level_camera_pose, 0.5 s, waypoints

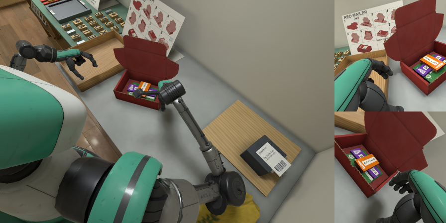R 6 589 418, -2 100 2, -6 -2 100, 72, tips 15 4 125, 21 93 126, 4 90 125, -13 89 121, -28 95 107. L -336 577 564, 42 90 -12, -52 14 -84, 68, tips 15 -6 125, 23 -88 126, 7 -89 126, -10 -40 67, -21 -39 60. Base. Camera 734, 4 85 52, 100 -4 0
R502647355498600502494498600072t500500500i500500500m500500500r500500500l500500500 L416644391542590488448514416068t500500500i500500500m500500500r500500500l500500500 B500500500

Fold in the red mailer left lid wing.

R481655374498600495523505597031t500520500i500476500m500476500r500476500l501479503 L427647414578562488483502401071t500502500i500499500m500498499l500500499
